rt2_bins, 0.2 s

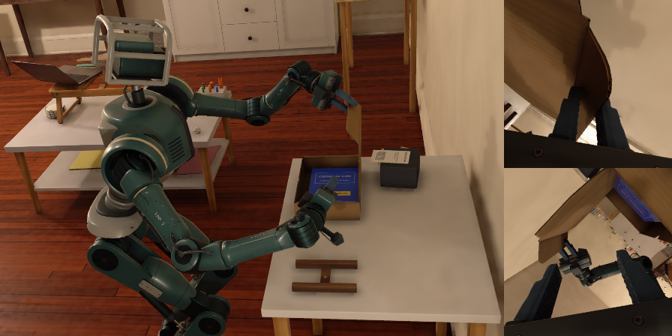R 572 -269 174, 26 96 -8, -53 7 -85, 62. L 647 32 267, 72 -61 -32, 39 -2 92, 18. Base. Camera 625 -1663 1068, -15 85 -50, 99 10 -12

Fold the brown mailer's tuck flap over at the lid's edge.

0 128 128 128 128 128 128 111 125 128 124 126 88 128 222 128 128 128
